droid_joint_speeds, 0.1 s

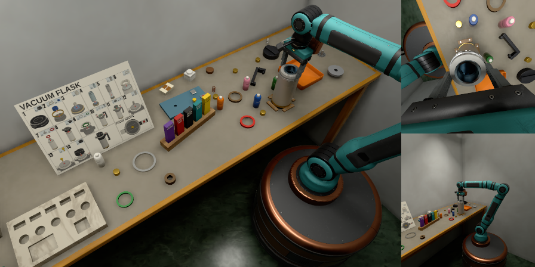R joints -14 -28 121 0 87 97, 366 75 198, 0 0 -100, 99 12 0, 78. Camera -294 839 1017, 53 -28 -80, -46 -89 1

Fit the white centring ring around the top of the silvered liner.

[-0.01, -0.01, 0.02, 0.00, -0.02, 0.01, 0.33]
